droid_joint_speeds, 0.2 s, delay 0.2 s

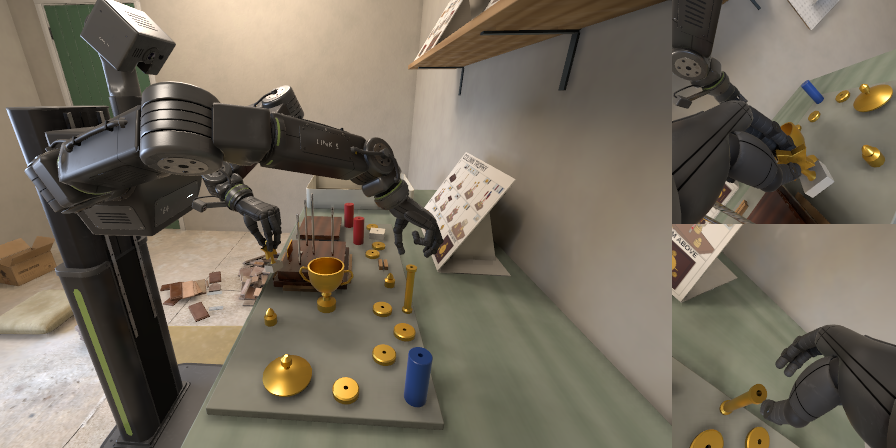R joints 112 25 -124 72 87 -48 53, 687 -152 163, 0 0 -100, 100 0 0, 36, tips 13 15 104, 20 64 105, 5 63 105, -9 34 56, -18 33 50. L joints 113 2 -113 130 32 -77 118, 386 -122 149, 34 -19 -92, -80 45 -39, 4, tips 13 -29 104, 20 -45 105, 5 -45 105, -8 -35 47, -18 -35 43. Torso joints 672. Base. Camera 567 -709 440, -6 93 -37, 100 6 0

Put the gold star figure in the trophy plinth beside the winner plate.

[-0.01, -0.01, 0.00, -0.01, 0.00, 0.00, 0.00, 0.55, 0.000, 0.000, 0.000, 0.000, 0.000, 0.000, 0.000, 0.000, 0.000, 0.000, 0.000, 0.000, 0.000, 0.000, 0.000, 0.78, 0.31, -0.09, 0.02, 0.95, 0.22, 0.01, 1.00, 0.000, 0.000, 0.000, 0.000, 0.000, 0.000, 0.000, 0.000, 0.000, 0.000, 0.000, 0.000, 0.000, 0.000, 0.000, 0.001, 0.000, 0.000, 0.00]
